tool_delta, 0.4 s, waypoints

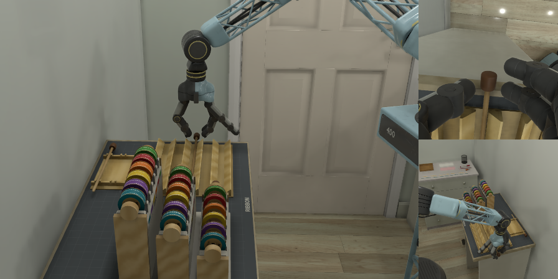R -39 700 1478, 0 100 0, 100 0 2, 30, tips 0 -28 176, 30 26 178, 0 25 178, -30 124 158. Base. Camera 727, 0 44 90, 100 0 0

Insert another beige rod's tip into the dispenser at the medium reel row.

R500500512500500500501t500499500i500501499m500500499r500501499 B500500500
